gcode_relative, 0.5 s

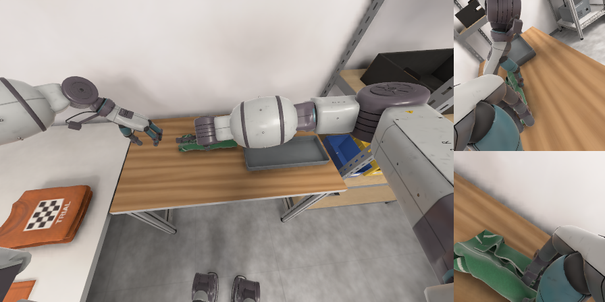R 628 159 840, 3 1 -100, 97 23 3, 18, tips 20 33 154, 30 71 155, 5 72 156. L 548 388 915, 1 0 -100, -20 98 0, 45, tips 21 -25 153, 30 -90 154, 6 -90 154. Camera 187 9 1433, 57 7 -82, 13 -99 0

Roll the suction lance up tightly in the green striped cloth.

T1 G91 G1 X-8.7 Y-2.4 Z32.9 A0.0 B0.0 C0.0 S3.1
T2 G91 G1 X0.0 Y0.0 Z0.0 A0.0 B0.0 C0.0 S44.9
